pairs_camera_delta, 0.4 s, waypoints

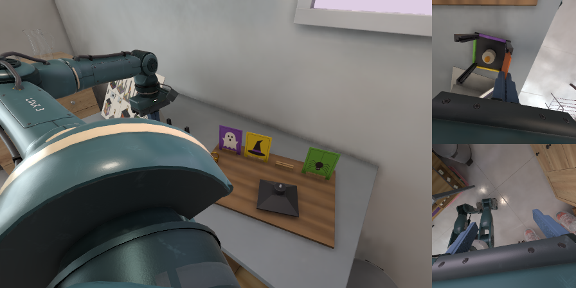R 372 327 -126, 0 80 60, 44 54 -71, 110. L -198 -52 696, -1 80 60, -61 47 -63, 1. Base. Head 64 37. Camera 1329, 0 -80 -60

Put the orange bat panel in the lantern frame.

R: position x=+0 y=+0 z=+0 | L: position x=-1 y=+31 z=+23 rotation rx=+0.1 ry=+0.0 rz=+0.0 grip=-1 | base forward=+0 left=+0 turn_left=+0.0 | head pan=-0.1 tilt=+0.0
